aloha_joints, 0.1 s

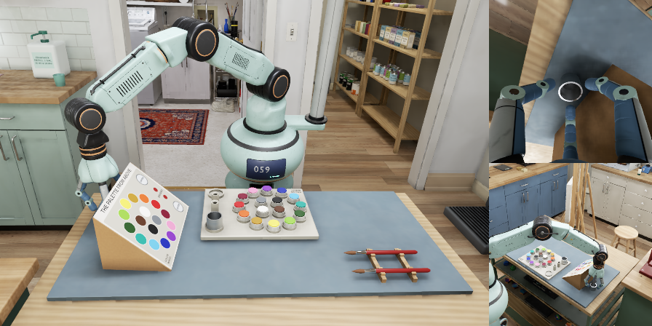R joints 48 52 64 9 61 -138, 414 -469 56, 0 5 -100, 8 100 5, 53, tips 0 -35 146, 30 17 146, -30 17 146. Torso joints 285. Base. Camera 1213 -171 591, -89 7 -45, 6 100 3
[0.844, 0.909, 1.123, 0.150, 1.065, -2.405, 0.38, 0.000, -0.035, 0.146, 0.030, 0.017, 0.146, -0.030, 0.017, 0.146, 0.285, 0.000, 0.000, 0.000]

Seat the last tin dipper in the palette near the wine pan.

[0.843, 0.925, 1.125, 0.152, 1.046, -2.407, 0.30, 0.000, -0.027, 0.146, 0.023, 0.014, 0.146, -0.022, 0.014, 0.146, 0.285, 0.000, 0.000, 0.000]
